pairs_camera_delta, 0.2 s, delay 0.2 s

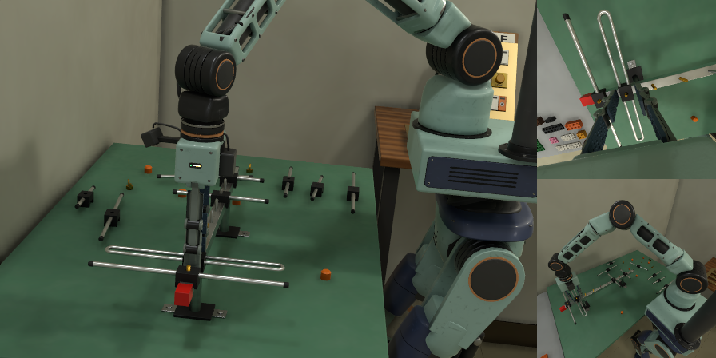R -112 109 1293, -8 94 33, 9 -32 94, 38. Base. Camera 658, 8 -94 -33

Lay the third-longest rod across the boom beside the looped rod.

position x=+0 y=-25 z=-2 rotation rx=-0.1 ry=+0.5 rz=+0.2 grip=+4 | base forward=+0 left=+0 turn_left=+0.0
